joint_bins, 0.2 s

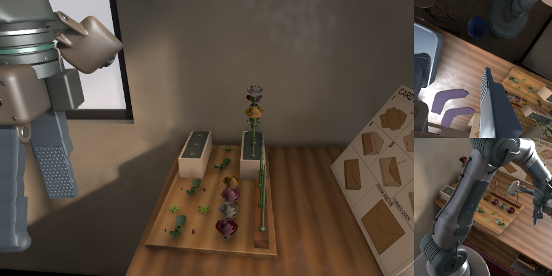R joints 27 26 120 0 34 -27, 440 -210 1112, 0 0 -100, 0 100 0, 90. Torso joints 378. Base. Camera 608 -500 1302, 1 91 -41, 100 -3 -4

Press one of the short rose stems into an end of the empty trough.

128 128 128 128 128 128 255 128 128 128 128
